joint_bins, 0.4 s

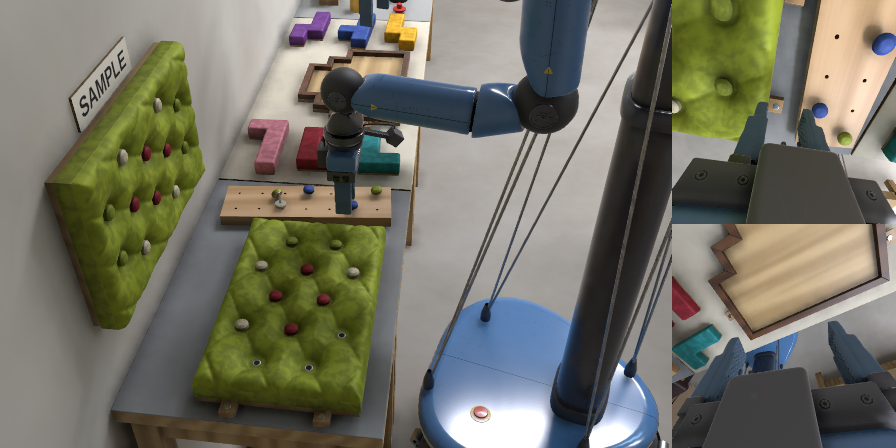R joints 6 14 100 0 -114 -6, 506 -259 219, 0 0 -100, 0 -100 0, 94. L joints 8 -11 104 -1 -93 7, 366 256 83, 0 1 -100, 26 -97 -1, 36. Torso joints 845. Base. Camera -65 1231 886, 33 -71 -63, -92 -40 -3

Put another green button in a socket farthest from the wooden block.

128 128 128 128 128 128 255 67 122 130 128 131 189 98 128 128 128 128
